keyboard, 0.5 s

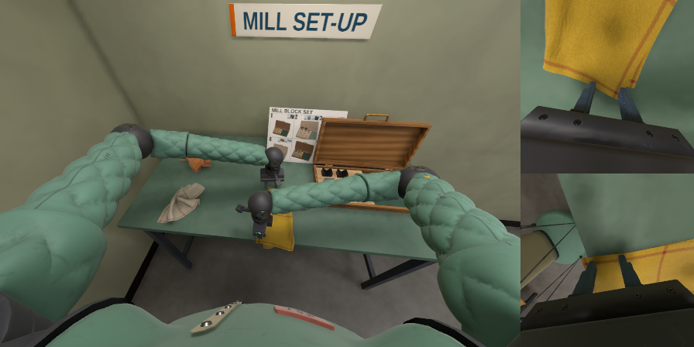R 1 707 317, 0 100 0, 11 0 99, 41. L 56 707 549, 0 100 0, -100 0 -1, 41. Base. Head 3 47. Camera 1587, 0 74 67, 100 0 0

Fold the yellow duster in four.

R> f4 L> a1 f4
